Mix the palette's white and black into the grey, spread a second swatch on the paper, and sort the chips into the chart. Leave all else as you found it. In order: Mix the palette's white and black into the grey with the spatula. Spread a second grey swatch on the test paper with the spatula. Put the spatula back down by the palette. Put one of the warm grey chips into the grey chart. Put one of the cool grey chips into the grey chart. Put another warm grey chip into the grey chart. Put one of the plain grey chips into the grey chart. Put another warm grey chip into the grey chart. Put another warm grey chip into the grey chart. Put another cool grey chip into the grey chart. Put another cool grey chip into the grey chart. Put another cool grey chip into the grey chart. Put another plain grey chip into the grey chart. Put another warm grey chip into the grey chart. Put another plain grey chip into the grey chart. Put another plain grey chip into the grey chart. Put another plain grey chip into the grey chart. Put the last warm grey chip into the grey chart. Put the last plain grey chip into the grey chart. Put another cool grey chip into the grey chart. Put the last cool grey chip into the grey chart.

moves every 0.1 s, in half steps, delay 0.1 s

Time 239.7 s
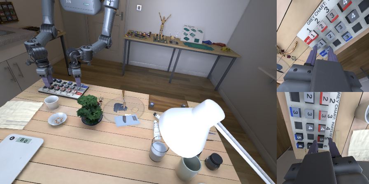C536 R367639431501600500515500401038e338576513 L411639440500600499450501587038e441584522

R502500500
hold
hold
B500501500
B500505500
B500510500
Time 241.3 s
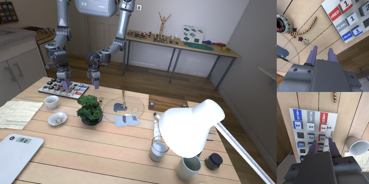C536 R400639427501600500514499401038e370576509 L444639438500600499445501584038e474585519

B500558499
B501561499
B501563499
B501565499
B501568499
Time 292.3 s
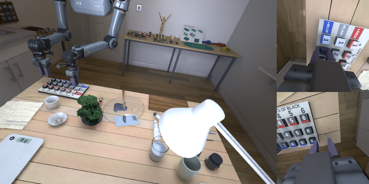C536 R347639456500600500401500514032e349588547 L400648450501600501486501401024e453584522

hold
hold
R494500499500500500528 L500492500
R485500497 L500476500
R474500491 L508464498500500500528
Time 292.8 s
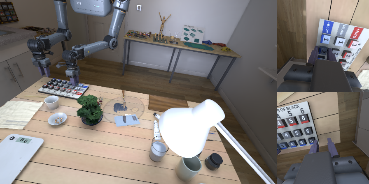C536 R346639456500600500401500514032e349588547 L400647450501600501486501401032e453584521

R463500487 L520460496
R461500489 L541468492
R470500494 L567484487
R483500497 L586498483
L594500481
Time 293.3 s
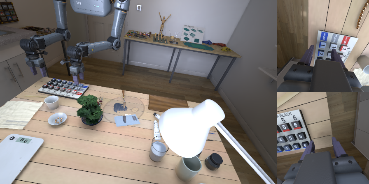C536 R337639454500600500401500514060e348588544 L412639448500600501486501401060e459585522

L590500482
L584500481
L570500484
L549500490
L526500495
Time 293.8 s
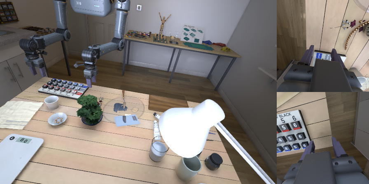C536 R337639454500600500401500514060e348588544 L435639443500600501486501401060e468587526

L510500498
hold
hold
hold
hold
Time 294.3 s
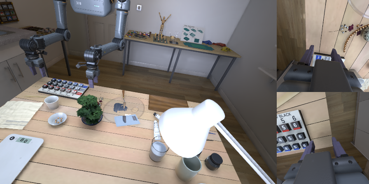C536 R337639454500600500401500514060e348588544 L437639443500600501486501401060e468587526

hold
hold
hold
hold
hold
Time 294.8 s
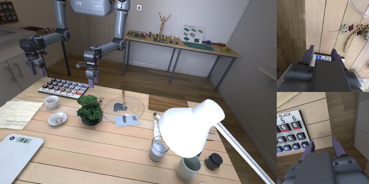C536 R337639454500600500401500514060e348588544 L437639443501600501486501401060e468587526

done
